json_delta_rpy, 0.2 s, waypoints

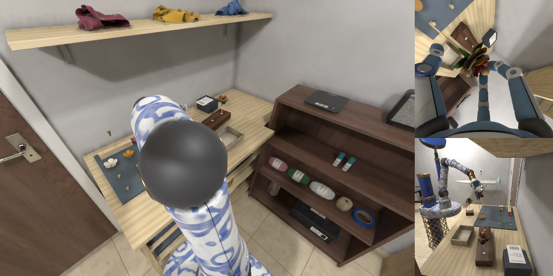R 560 -188 1129, 54 -65 -53, 34 -41 85, 61, tips 0 -83 146, 14 8 149, -14 7 148. Base. Camera 6 98 1504, 60 -48 -65, -62 -78 0

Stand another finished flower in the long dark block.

{"arm": {"position": {"x": 0.5, "y": -0.2, "z": -0.3}, "grip": 0.32, "thumb": {"thumb_x": 0.0, "thumb_y": 0.4, "thumb_z": -0.2}, "index": {"index_x": -3.8, "index_y": -0.7, "index_z": -1.1}, "middle": {"middle_x": 3.8, "middle_y": -0.5, "middle_z": -1.4}}, "base": {"forward": 0.7, "left": -9.0, "turn_left": 0.4}}
